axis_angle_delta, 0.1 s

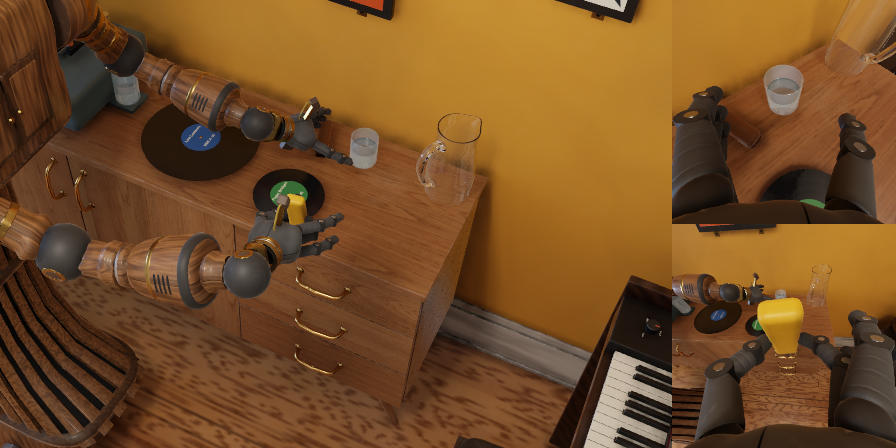R 654 119 394, -10 91 -41, 99 12 1, 28, tips 0 -23 144, 23 78 145, 0 23 146, -23 77 145. L 511 603 112, 51 67 -54, 77 -63 -5, 126, tips 0 76 145, 23 -75 146, 0 -74 146, -23 -75 147. Camera 1124 -813 1609, -25 60 -76, 90 43 5

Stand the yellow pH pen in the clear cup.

right position: 0.0 0.0 0.0; gripper: 1.3; thumb: 0.0 1.9 -0.8; index: 0.0 0.0 0.0; middle: 0.0 -2.8 -1.1; ring: 0.0 0.0 0.0
left position: 0.2 0.3 -0.3; gripper: 11.2; thumb: 0.0 -1.2 0.0; index: 0.0 1.3 0.0; middle: 0.0 1.3 0.0; ring: 0.0 1.3 0.0
